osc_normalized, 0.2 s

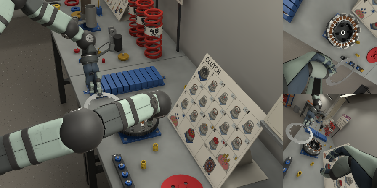R 585 -28 253, -4 25 -97, 51 84 19, 30, tips 13 18 104, 20 60 105, 5 61 105, -8 34 56. L 495 241 189, -5 -95 -29, -2 -29 96, 0, tips 12 -36 104, 19 -44 105, 5 -44 104, -8 -37 47. Base. Camera 224 -992 1054, 27 78 -57, 94 -33 -1

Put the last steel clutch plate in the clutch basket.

[-0.011, -0.008, 0.005, 0.000, 0.000, 0.000, 0.27, 0.000, 0.000, 0.000, 0.000, 0.000, 0.000, 0.000, 0.000, 0.000, 0.000, 0.000, 0.000, -0.011, -0.009, 0.008, 0.000, 0.000, 0.000, 1.00, 0.000, 0.000, 0.000, 0.000, 0.000, 0.000, 0.000, 0.000, 0.000, 0.000, 0.000, 0.000, 0.080, 0.036, 0.000]
